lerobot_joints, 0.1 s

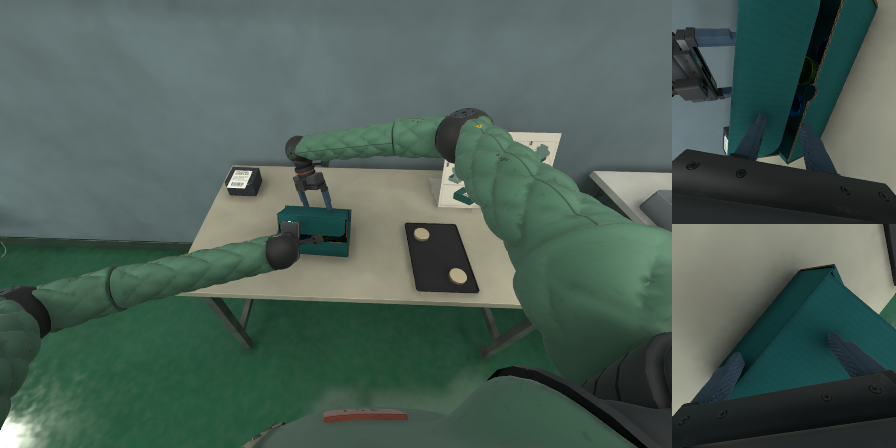R joints 81 21 -106 72 99 -92 99, 822 -92 884, -40 -18 -90, -66 -62 42, 110. L joints 54 36 -88 120 6 -72 -13, 687 -7 901, 74 -22 -63, -61 18 -77, 44. Torso joints 796. Base. Head -12 48. Camera 143 -15 1553, 65 -14 -75, -21 -98 0
{"right_j1.pos": 81.2, "right_j2.pos": 20.9, "right_j3.pos": -105.9, "right_j4.pos": 71.8, "right_j5.pos": 99.3, "right_j6.pos": -92.3, "right_j7.pos": 99.4, "right_grip.pos": 100, "left_j1.pos": 53.9, "left_j2.pos": 36.0, "left_j3.pos": -87.9, "left_j4.pos": 120.2, "left_j5.pos": 5.6, "left_j6.pos": -71.9, "left_j7.pos": -12.7, "left_grip.pos": 40, "t1.pos": 796.1, "forward.pos": 0.0, "left.pos": 0.0, "turn_left.pos": 0.0, "pan.pos": -12.1, "tilt.pos": 48.0}

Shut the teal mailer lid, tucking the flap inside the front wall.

{"right_j1.pos": 80.8, "right_j2.pos": 23.5, "right_j3.pos": -105.0, "right_j4.pos": 75.7, "right_j5.pos": 97.9, "right_j6.pos": -87.2, "right_j7.pos": 102.1, "right_grip.pos": 100, "left_j1.pos": 53.6, "left_j2.pos": 35.7, "left_j3.pos": -88.1, "left_j4.pos": 119.2, "left_j5.pos": 9.3, "left_j6.pos": -72.2, "left_j7.pos": -13.7, "left_grip.pos": 40, "t1.pos": 795.8, "forward.pos": 0.0, "left.pos": 0.0, "turn_left.pos": 0.0, "pan.pos": -12.1, "tilt.pos": 48.0}
